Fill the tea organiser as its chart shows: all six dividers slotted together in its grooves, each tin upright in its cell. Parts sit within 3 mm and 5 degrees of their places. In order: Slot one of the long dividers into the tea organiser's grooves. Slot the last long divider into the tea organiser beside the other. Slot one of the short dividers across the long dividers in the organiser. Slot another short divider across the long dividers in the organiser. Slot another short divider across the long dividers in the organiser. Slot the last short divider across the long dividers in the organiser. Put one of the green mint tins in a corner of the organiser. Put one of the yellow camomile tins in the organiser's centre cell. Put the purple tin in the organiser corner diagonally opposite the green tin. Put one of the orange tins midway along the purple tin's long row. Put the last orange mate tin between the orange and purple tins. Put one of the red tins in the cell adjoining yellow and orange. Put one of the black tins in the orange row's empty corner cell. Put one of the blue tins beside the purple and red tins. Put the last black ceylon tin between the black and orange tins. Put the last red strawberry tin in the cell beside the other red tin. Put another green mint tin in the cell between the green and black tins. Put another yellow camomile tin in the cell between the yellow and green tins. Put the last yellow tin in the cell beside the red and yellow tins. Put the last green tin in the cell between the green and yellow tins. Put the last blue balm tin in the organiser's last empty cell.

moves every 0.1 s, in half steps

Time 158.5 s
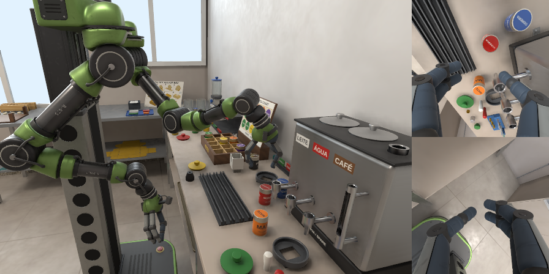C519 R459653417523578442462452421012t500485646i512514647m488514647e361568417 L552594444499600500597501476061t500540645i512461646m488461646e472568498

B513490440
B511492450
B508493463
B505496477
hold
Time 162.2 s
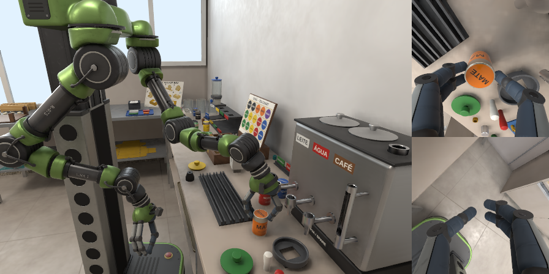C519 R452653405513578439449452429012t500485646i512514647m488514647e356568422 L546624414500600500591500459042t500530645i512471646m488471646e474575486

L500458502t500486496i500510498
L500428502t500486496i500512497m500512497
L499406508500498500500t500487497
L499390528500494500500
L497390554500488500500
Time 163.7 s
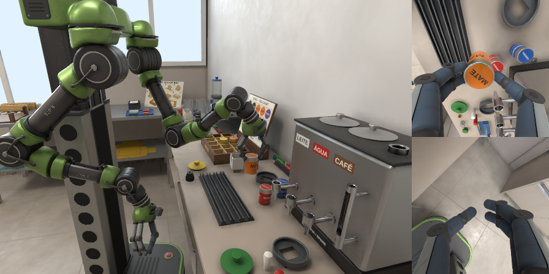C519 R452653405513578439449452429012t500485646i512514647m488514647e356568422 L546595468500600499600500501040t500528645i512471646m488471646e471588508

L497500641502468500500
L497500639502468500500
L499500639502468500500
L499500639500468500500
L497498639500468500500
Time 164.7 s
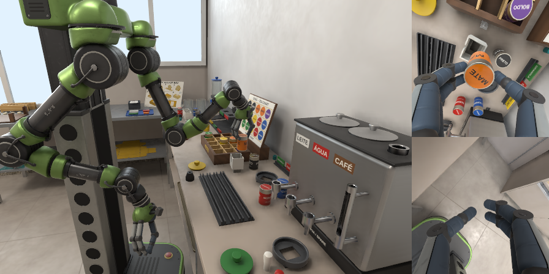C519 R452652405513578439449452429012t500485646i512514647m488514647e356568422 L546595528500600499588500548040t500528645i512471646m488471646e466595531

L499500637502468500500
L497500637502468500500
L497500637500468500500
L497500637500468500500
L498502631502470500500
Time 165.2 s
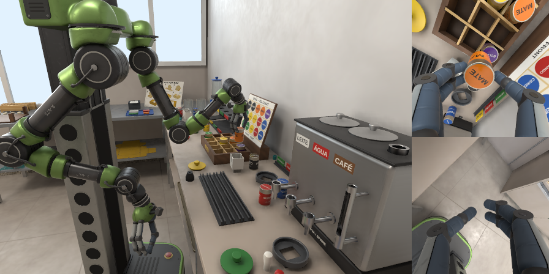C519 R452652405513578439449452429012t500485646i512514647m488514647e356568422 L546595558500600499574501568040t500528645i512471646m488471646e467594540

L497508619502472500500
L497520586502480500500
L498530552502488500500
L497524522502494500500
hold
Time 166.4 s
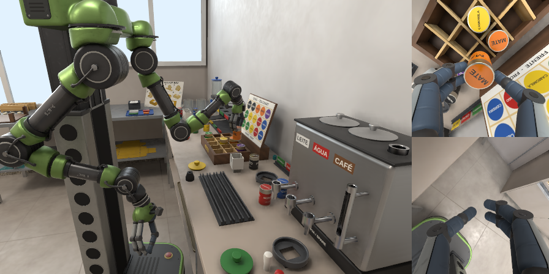C519 R452652405513578439449452429012t500485646i512514647m488514647e356568422 L546600576500600500563500578040t500528645i512471646m488471646e467594545

hold
hold
hold
L500512500
L502528500498500502500
L502548500
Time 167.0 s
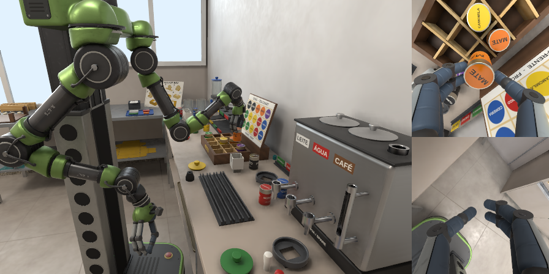C519 R452652405513578439449452429012t500485646i512514647m488514647e356568422 L546603576499600499563501578040t500528645i512471646m488471646e466594545

L500560500
L500568500
L498570500
L498562500
L498552500
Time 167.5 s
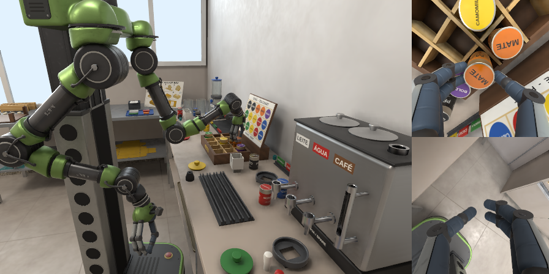C519 R452652405513578439449452429012t500485646i512514647m488514647e356568422 L547618576499600499563502578040t500528645i512471646m488471646e460597544

L498536500
L498524500
L498512500
hold
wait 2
L498502498t500493499i500506499m500506499
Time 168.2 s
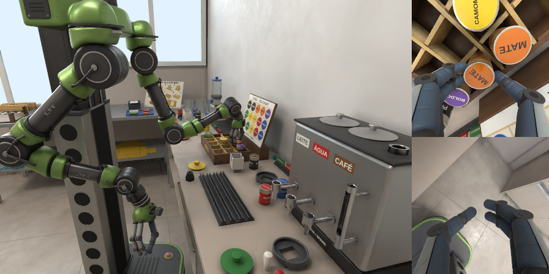C519 R452652405513578439449452429012t500485646i512514647m488514647e356568422 L547622576499600499563502578041t500529645i512471646m488471646e458597543

Lt500499500i500501500m500501500
Lt500501500i500498500m500498500
L500500500t500502500i500497500m500497500
L500498500t500503500i500496500m500496500
L500494500t500509500i500492500m500492500
L498492500
L498488500
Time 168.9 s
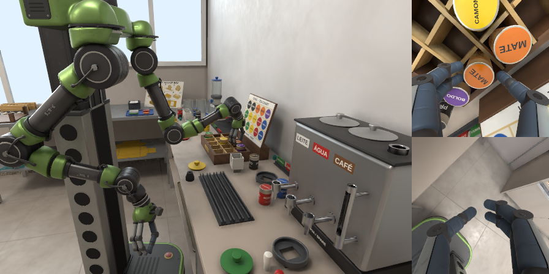C519 R452652405513578439449452429012t500485646i512514647m488514647e356568422 L547622576499600499563502578057t500537645i512463646m488463646e458597543

L498480500
L500468496
L502454480t500501501
L503446456
L508458422500504500500
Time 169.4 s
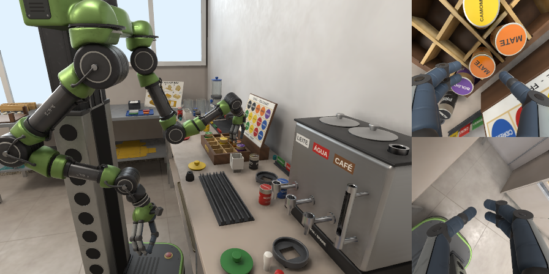C519 R452652405513578439449452429012t500485646i512514647m488514647e356568422 L547615573499600499563502578062t500540646i512461646m488461646e461597543

L511476393500506500500
L513492377502510500500
L512498369500512500500
L512500369500514500500
L512500369500516500500
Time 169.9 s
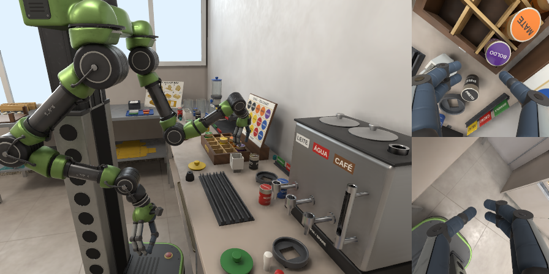C519 R452652405513578439449452429012t500485646i512514647m488514647e356568422 L550612547499600500568501573062t500540646i512461646m488461646e462596536

L514498371500518500500
L514498371500518500500
L514500371498518500500
L514500369498520500500
L512500370498520500500
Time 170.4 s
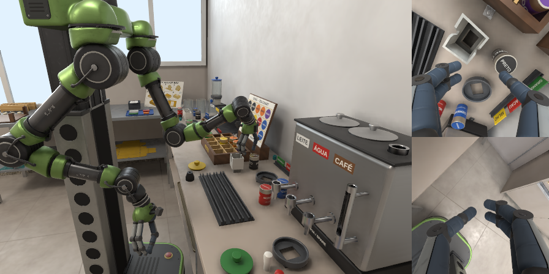C519 R452652405513578439449452429012t500485646i512514647m488514647e356568422 L553612519499600500578501563062t500540646i512461646m488461646e466594527

L512498370498518498500
L512498370498518498500
L514500371500518500500
L514500371500520500500
L514498371500520500500
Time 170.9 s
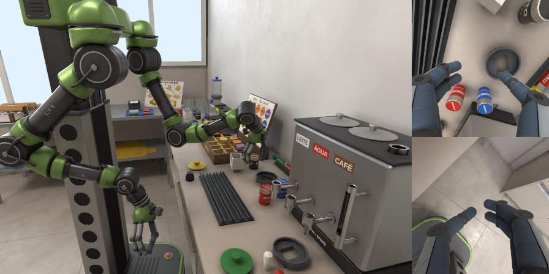C519 R452652405513578439449452429012t500485646i512514647m488514647e356568422 L557612490499600501586500551062t500540646i512461646m488461646e471590516

L514498371498518498500
L512498372498518498500
L511500378498518498500
L510502388498516500500
L509508414498512500500
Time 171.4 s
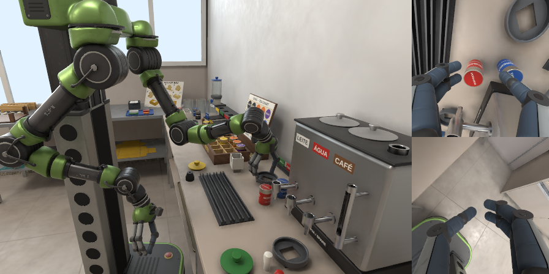C519 R452653405513578439449452429012t500485646i512514647m488514647e356568422 L560612463500600501592500539062t500540646i512461646m488461646e477583503

L505514444498508500500
L501514472
hold
hold
hold
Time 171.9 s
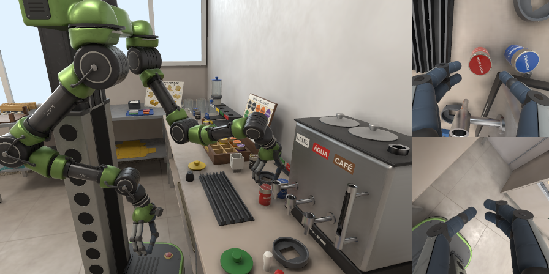C519 R452653405513578439449452429012t500485646i512514647m488514647e356568422 L561615455500600500593500536062t500540646i512461646m488461646e478580500

hold
hold
L498498504
L497498506
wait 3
L500508502
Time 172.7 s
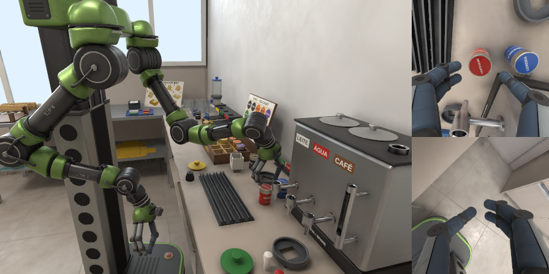C519 R452653405513578439449452429012t500485646i512514647m488514647e356568422 L560615455500600500593500536062t500540646i512461646m488461646e478580500

L500520504
L498532504
L498538504
L498536502
L498530502
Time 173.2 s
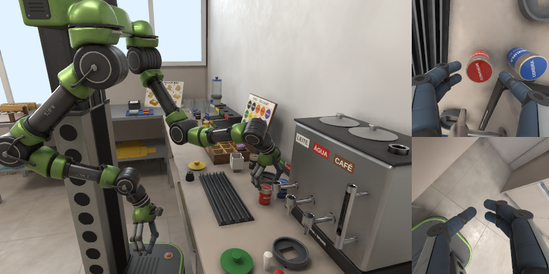C519 R452653405513578439449452429012t500485646i512514647m488514647e356568422 L560621456500600500593500536062t500540646i512461646m488461646e477581501

L498520502
hold
hold
hold
hold
L498500502t500492500i500508501m500508501
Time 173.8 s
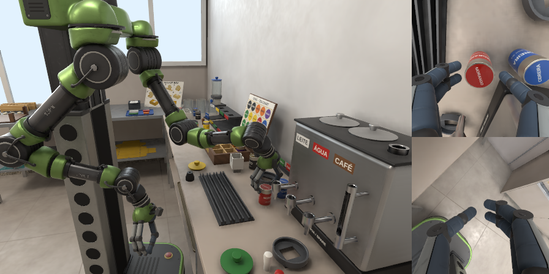C519 R452653405513578439449452429012t500485646i512514647m488514647e356568422 L560624456500600500593500536061t500540646i512461646m488462646e476582501

L498502502t500488500i500512501m500512501
L500504502t500488499i500512500m500512500
Lt500498499i500502499m500502499
Lt500494499i500504499m500504499
L498494502t500488497i500508498m500509498
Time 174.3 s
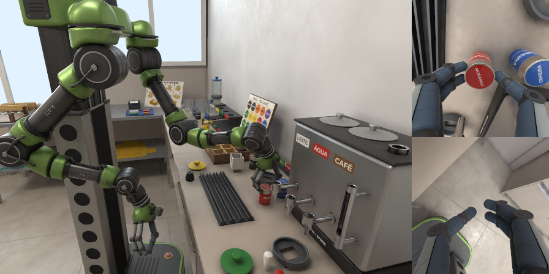C519 R452653405513578439449452429012t500485646i512514647m488514647e356568422 L561624456500600500593500536042t500530645i512471646m488470646e476582501

L498480502t500484496i500511498m500512498
L498464502
L498438502t500485496i500512497m500513497
L497416506m500514497
L493402525500498500500
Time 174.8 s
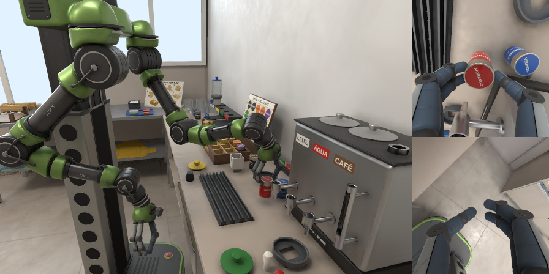C519 R452653405513578439449452429012t500485646i512514647m488514647e356568422 L560613456500600500593500536040t500528645i512471646m488471647e477581500

L486400549500494500500
L478420580500490500500
L473446603500486500500
L469472619500484500500
L466486625502484500500
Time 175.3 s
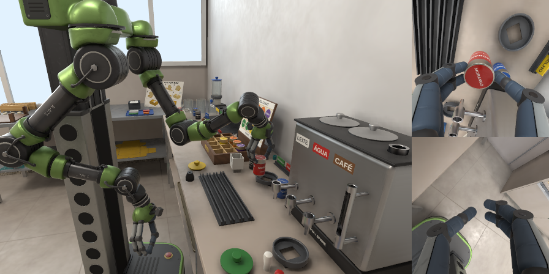C519 R452653405513578439449452429012t500485646i512514647m488514647e356568422 L556600475501600499590500544040t500528645i512472646m488471647e476585507

L466494627502484500500
L466498627502484500500
L466500625500484502500
L466500625500484502500
L468498625500484500500
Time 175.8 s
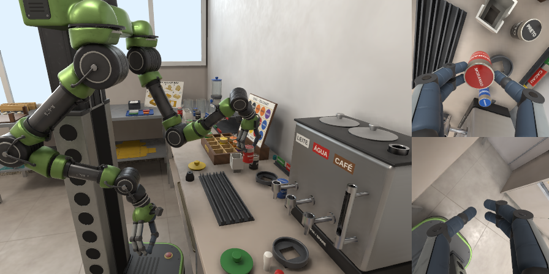C519 R452653405513578439449452429012t500485646i512514647m488514647e356568422 L549600502500600499584500554040t500528645i512472646m488471647e469592519

L468498625502484500500
L466500625502484500500
L466500625502484500500
L466500625502484500500
L468498625502484500500
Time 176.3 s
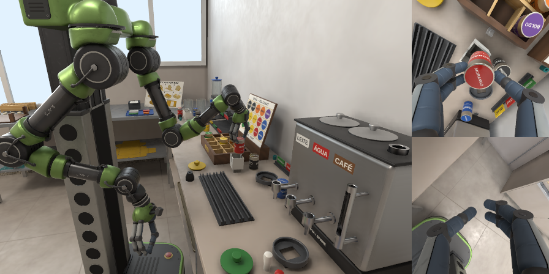C519 R452652405513578439449452429012t500485646i512514647m488514647e356568422 L542600530501600500577500564040t500528645i512472646m488471647e462596530

L468498625500484500500
L468498625500484500500
L466500625502484500500
L467498623502484500500
L469500617502484500500
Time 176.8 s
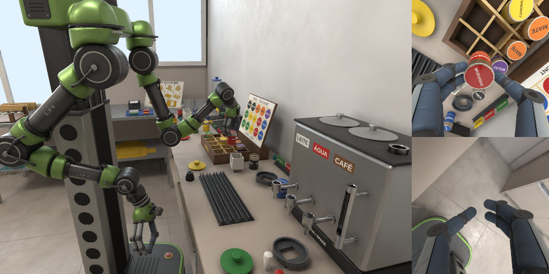C519 R452652405513578439449452429012t500485646i512514647m488514647e356568422 L535600557500600500568500573040t500528645i512472646m488471647e457598538

L473498605500486500500
L477500584500488500500
L482498560
L490498535502496500500
hold
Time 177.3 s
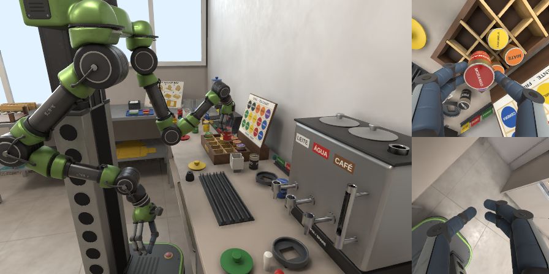C519 R452652405513578439449452429012t500485646i512514647m488514647e356568422 L531600572500600500563500577040t500528645i512472646m488471647e455598543

hold
hold
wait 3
L500500496
hold
hold
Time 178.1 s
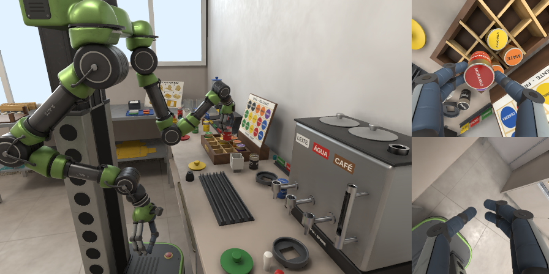C519 R452652405513578439449452429012t500485646i512514647m488514647e356568422 L532600572500600500563500577040t500528645i512472646m488471647e455598542

hold
hold
L498512502498500500500
L496528501496500500500
L496548501
L496562501
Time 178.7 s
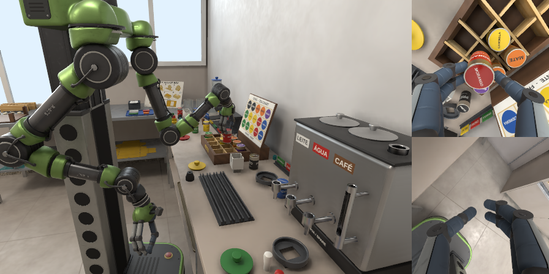C519 R452652405513578439449452429012t500485646i512514647m488514647e356568422 L531604572500600499563501577040t500528645i512472646m488471647e453599542

L498570500
L498572500
L498564500
L498552500
L500538500
